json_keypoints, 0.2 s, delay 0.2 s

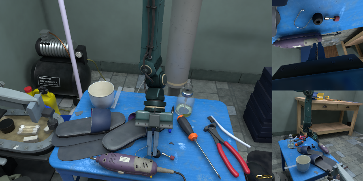R 501 -76 71, 69 4 -73, -6 100 -1, 5. Camera 894 -66 624, -77 -12 -63, -15 99 0
{"arm": {"points": [418.8, -80.5, 158.2, 502.1, -88.5, 71.3, 500.5, -63.6, 71.1]}}

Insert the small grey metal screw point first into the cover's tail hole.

{"arm": {"points": [425.1, -79.7, 144.8, 508.4, -88.5, 57.8, 506.7, -62.2, 57.6]}}
